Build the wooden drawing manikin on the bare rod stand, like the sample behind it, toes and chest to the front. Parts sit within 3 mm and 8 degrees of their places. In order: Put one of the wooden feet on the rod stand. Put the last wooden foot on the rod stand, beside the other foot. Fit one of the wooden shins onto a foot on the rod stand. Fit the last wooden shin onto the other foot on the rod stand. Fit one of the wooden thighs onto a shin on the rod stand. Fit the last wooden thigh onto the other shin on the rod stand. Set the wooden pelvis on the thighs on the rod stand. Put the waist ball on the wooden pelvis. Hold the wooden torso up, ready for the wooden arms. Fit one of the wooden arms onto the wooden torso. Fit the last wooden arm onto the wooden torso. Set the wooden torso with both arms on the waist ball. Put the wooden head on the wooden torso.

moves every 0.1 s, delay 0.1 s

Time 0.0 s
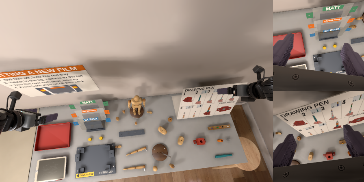C569 R623656313493594532600507502094e654555230 L402650283510594533598496479094e364554199

hold
B497498500
B490494500
B480488500
B471481499
B462476499
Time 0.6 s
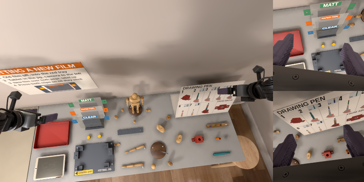C569 R623656313493594532600507502094e653555231 L401650283510594533598497479094e363554200

B455471500
B450468500
B447466499
B446465499
B446465499
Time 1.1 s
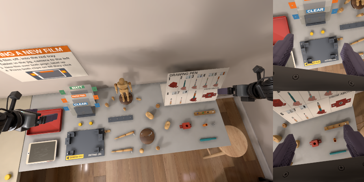C569 R623656313493594532600507502094e654555230 L402650283510594533598496479094e364554199

B448467499
B452470499
B457473500
B464477500
B472482500
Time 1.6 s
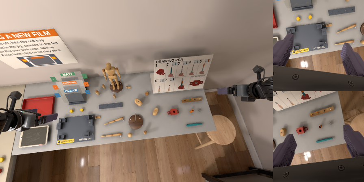C569 R623655313493594532600507502094e654555230 L402651282510594533598496479094e364554199

B482488500
B492494500
hold
hold
hold
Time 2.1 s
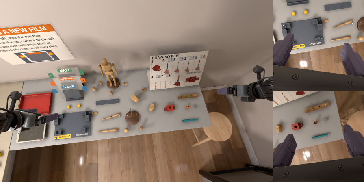C569 R623656313493594532600507502094e654555230 L402650283510594534598497479094e364554199

hold
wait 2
L501500500
L502500501501500499500
L503500502501500498500e500504499
L504501503501500498500e499509498
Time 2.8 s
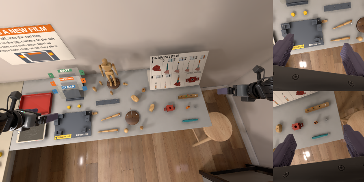C569 R623656313493594532600507502094e654555230 L402651283511593534598496479094e364554199

L506501504501500497500e499508499
L507501504502500497500e499510497
L509500506502500496500
L512500507502500495500
L514501508502500495500
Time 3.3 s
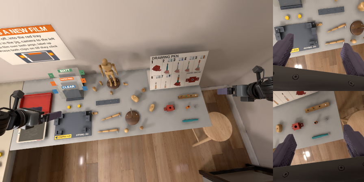C569 R623656313493594532600507502094e654555230 L406651286517591537597490479094e364559198

L516501509503501495500e499515502
L519499511504502495500e500516503
L521498512504503495500e500516505
Re499499500 L523497513503503494500e500515508
L525497514503504494500e500516510
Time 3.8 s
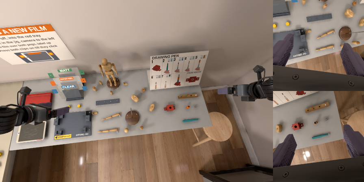C569 R623656313493594532600507502094e654555230 L418651292529586541595481474094e363569200

L528495515504505495500e500514513
L530495514504506495500e501512515
L530493515504507495500e502510518
L530492515504507496500e502508519
L531491514504508497500e503506522
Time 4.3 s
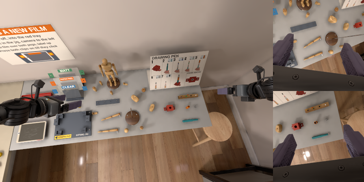C569 R623656313493594532600507502094e654555230 L432648299540581543590475463094e364574207

L530491513504508498500e503501523
L528490512504508499500e504498524
L526489511504509500500e504497523
L525490510503509500500e505495524
L522490510503508501500e505492523
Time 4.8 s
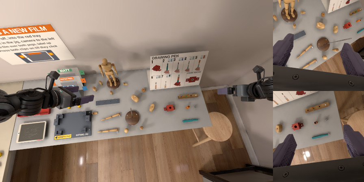C569 R623655313493594532600507502094e654555230 L449642307549576541581477446094e366574222

L519490509504508502500e506490522
L517491507504508503500e506487521
L514491507503507504500e506485520
L510491506503507504500e506484518
L507493505503506505500e505484515
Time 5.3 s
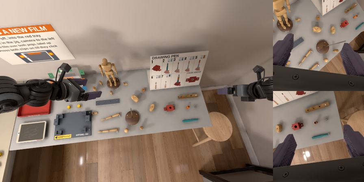C569 R623655313493594532600507502094e654555230 L457637311550577539574485434094e369567233

Re500499500 L505494505503505505500e506483513
L504494505502505504500e505482511
L501494505502504504500e504485508
L500494505502503504500e504486507
L499496504502503504500e505487507
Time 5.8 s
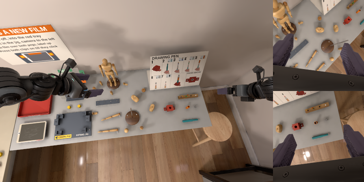C569 R623656313493594532600507502094e654555230 L459634314547579539569495427094e372558239

L499497503502503504500e504488505
L499497502501502503500
L499498501500501502500
L499498502501500501500e501494501
L499499501501500501500
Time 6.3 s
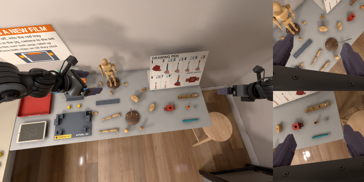C569 R623656313493594532600507502094e654555230 L458632315544581539566500425094e373554241

hold
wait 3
R499500500
R497501500500500501500
R494501501501499502500
R491502502501498502500e501508498
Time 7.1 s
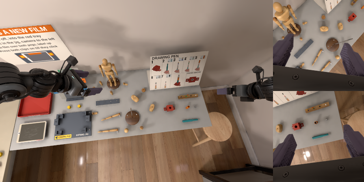C569 R622656313492594532600508502094e654556230 L458632315544581539566500425094e374553241

R488502502501498503500e501511499
R484502502501498504500e501511499 L500500500
R482502504502497504500e501511500
R478503504502496505500e501513501
R475501505502496505500e501513504
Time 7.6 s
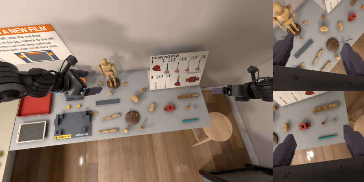C569 R614657315484593534599514507094e654561230 L458632315544581539566500425094e374553241

R471501506502495506500e499514505
R468500507503494506500
R465499508503493506500
R461496509503492506500e498516511
R458494509504491506500e497513514
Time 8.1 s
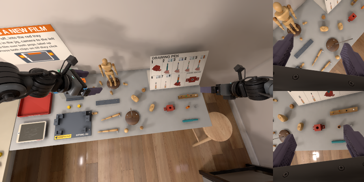C569 R599657318472589536596523518094e654568233 L458632315544581539566500425094e374553241

R457492509505490505500e496509516
R456491507504489505500e494511518
R456489507504488504500e494508519
R456488506505488503500e492505522
R457485506506488503500e492503521
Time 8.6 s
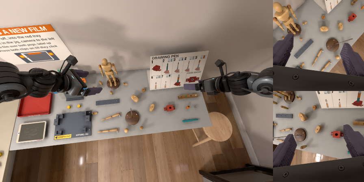C569 R572652322455582535586530540094e650575245 L458632315544581539566500425094e374553241

R459485505506487502500e491498523
R462485503505487501500e490495524
R465484502506487500500e489494523
R468485500506487499500e490491521
R471486500506488498500e489489521
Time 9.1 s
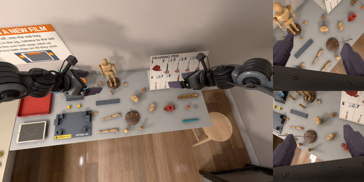C569 R551644324445578531573526563094e645572257 L458632315544581539566500425094e374553241

R476486499505489497500e490486519
R479487499505489496500e490484518
R483488499506490496500e491483516
R486490499505491496500e491482512 Le500499500
R490491499505492496500e492483510
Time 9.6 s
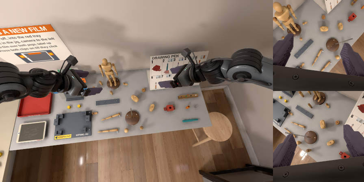C569 R540637324444578529561515578094e640566265 L458632315544581539566500425094e374553241

R493492500504493496500e492483509
R495493500504494496500e492484508
R496494500504495496500e494487506
R497495499503496497500e495489504
R499496500502497498500e495490503
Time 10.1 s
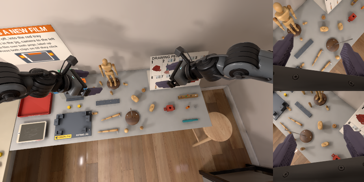C569 R536633323447580528551503586094e636556270 L458632315544581539566500425094e374553241

R499496501501497498500e496492503
Re498496502
R500499500501500499500
R500500500
R500500500500500500500
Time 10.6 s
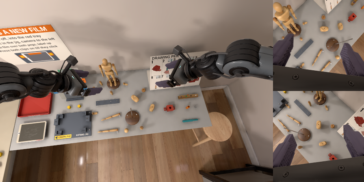C569 R535632323449581528548500588094e635554270 L458632315544581539566500425094e374553241

hold
hold
R500501500 L500501500
R500504500e500503500 L500503500e500505500
R500508500e500507500 L500508500e500509500
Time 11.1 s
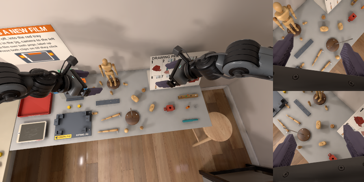C569 R535632324448581528548500588094e635554270 L458633315544581539566500425094e374553241

R500512500e500512500 L500512500e500513500
R500516500e500516500 L500515500e500515500
R500520500e500518500 L500519500e500518500
R500523500e500521500 L500523500e500521501
R500522500e500521500 L500523500e500521501
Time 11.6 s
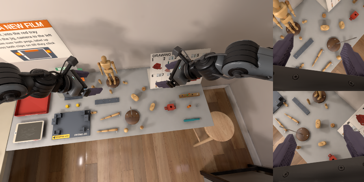C569 R535633324448581528548500588094e635554271 L458634315544581539566500425094e374554241

R500519500e500519500 L500520500e500520500
R500520500e500519500 L500520500e500520500
R500521500e500520500 L500520500e500520500
R500520500e500521500 L500520500e500520500
R500518500e500520499 L500519500e500520500
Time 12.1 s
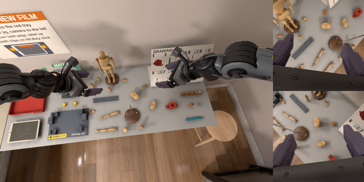C569 R535634324448581528548500588094e634554271 L458634315544581539566500425094e374554241

R500520500e500520499 L500520500e500521500
R500522500e500522500 L500521499e500522500
R500520500e500521500 L500520500e500520500
R500520500e500520500 L500521500e500520500
R500520500e500520500 L500521500e500521500
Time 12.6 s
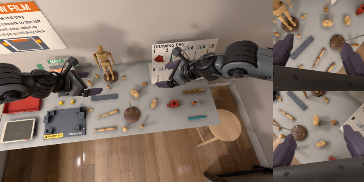C569 R535633324448581528548500588094e635553271 L458634315544581539566500425094e374553241

R500521500e500521500 L500521500e500521500
R500522500e500521500 L500521500e500521500
R500521500e500521500 L500520500e500521500
R500518500e500520499 L500519500e500519500
R500521500e500521500 L500521500e500521500
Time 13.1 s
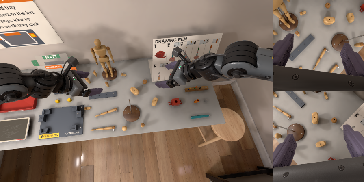C569 R535633324448581528548500588094e634553271 L458634315544581539566500425094e374553241

R500521500e500521500 L500521500e500521500
R500521500e500521500 L500521500e500521500
R500520500e500521500 L500520500e500521500
R500520500e500520500 L500520500e500520500
R500520500e500519500 L500519500e500519500
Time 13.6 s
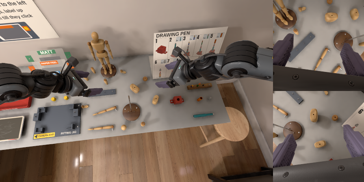C569 R535633324448581528548500588094e635554271 L458634315544581539566500425094e374554241

R500520500e500519500 L500519500e500519500
R500519500e500519500 L500519500e500519500
R500519500e500519500 L500520500e500519500
R500518500e500519499 L500519500e500519500
R500516500e501519499 L500516500e500519499
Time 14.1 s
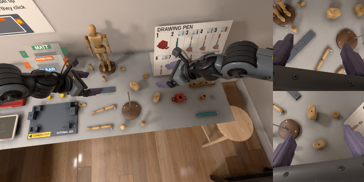C569 R536633324448581528548500588094e634553271 L458634315544581539566500425094e374553241

R500512500e501516499 L500512500e500516499
R500507500e500509499 L500507500e500510500
R500503500 L500503500
hold
hold
hold
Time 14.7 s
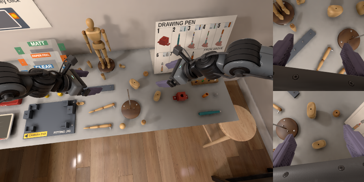C569 R535632324448581528548500588094e635553270 L458632315544581539566500425094e374553241

hold
L498502500500500500460
L495505499500500500460
L487512496499499500460
L478518492499497500500
L469523489499495501460
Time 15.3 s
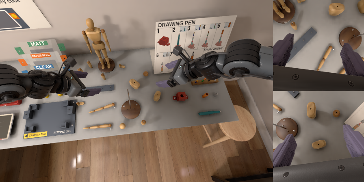C569 R536632324448581528548500588094e635553270 L455635314544581539567500426092e372555239

L462526487499492502460
L459525486498491502466
L458525485498491501500
L458524486498490501500
L461524486498491502500
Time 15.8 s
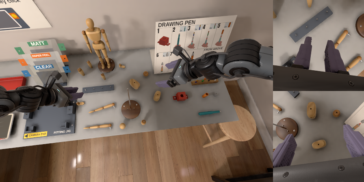C569 R536632324448581528548500588094e635553270 L435648307536583542577500436029e366562223

L470526490499493502500
L479527495499495501500
L489523500
L497517502500499500500
L501510502
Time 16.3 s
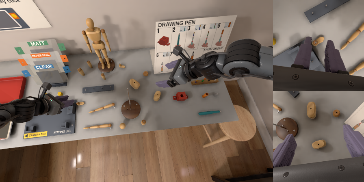C569 R536632324448581528548500588094e635553270 L421661303529585544583500445029e365567216

L501504500e501504501
L500501500e501506499
hold
hold
hold
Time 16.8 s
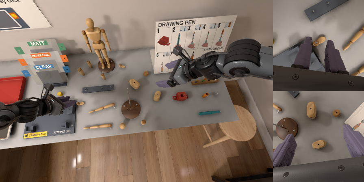C569 R536631324448581528548500588094e635553270 L421664303529585544584500445029e365568217

hold
L500504501
L501509501
L502518503
L503526505
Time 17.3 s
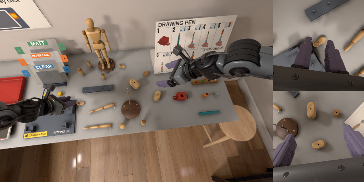C569 R535631324448581528548500588094e635553270 L421667304529585544584500445029e365569218

L504528506
L504525505
L503519504
L502513503
L501508502
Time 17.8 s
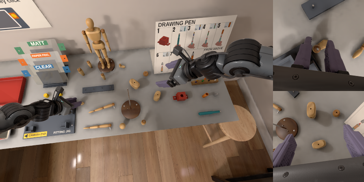C569 R536631324448581528548500588094e635553270 L423680306529585544584500445029e368574227

L500504501
hold
hold
hold
L500500500500500500471
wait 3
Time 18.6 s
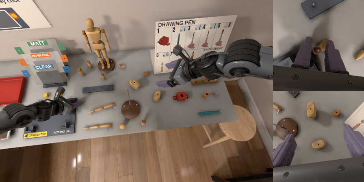C569 R536631324448581528548500588094e635553270 L423681307529585544584500445029e368574228

hold
hold
L500499500
L500496500
L503488501500501500500
L508478502500502500500
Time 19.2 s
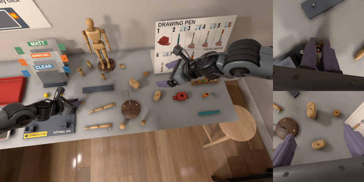C569 R536631324448581528548500588094e635553270 L423680307529585544584500445014e368574228

L517473504500508500500e500487504
L529475506500516500500
L537480508500523500500
L539488508499526501500
L538494507499528500500
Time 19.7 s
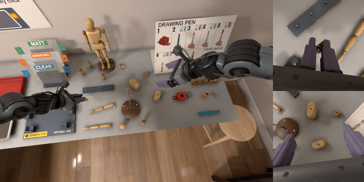C569 R535632324448581528548500588094e635553270 L435668309538585537569500428014e369569233

L537496506500528500500
L537497506500528500500
L537497506500528500500
L537497506500528500500e530492541
L536497506500528500500
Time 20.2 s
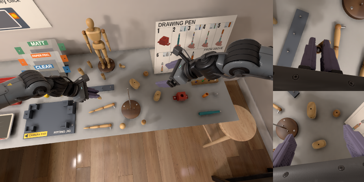C569 R535632324448581528548500588094e635553270 L455666313551585512523500403014e380567253

L535497506500528500500
L535497506500527500500
L535498505499527500500
L535502505499527500500
L532508506500523500500
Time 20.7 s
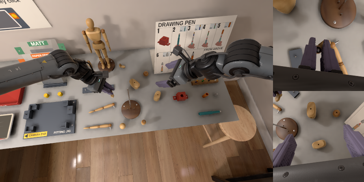C569 R535632324448581528548500588094e635553270 L475664316550585484471499404014e402564273

L526516506500517500500
L518521503500510500500
L509519501501504500500
L503514501501501500500
L499507501
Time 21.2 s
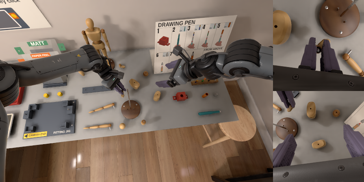C569 R536632324449581528548500588094e635553270 L487672318544585470445499416014e423568283

L500503500
hold
hold
hold
hold
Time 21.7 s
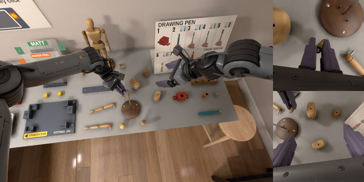C569 R535632324448581528548500588094e635553270 L487674318544585471445500416014e424569283

hold
L499503501501502501500
L499505501501504502500
L500508501501505502500
L499509501502504502500
L499510499
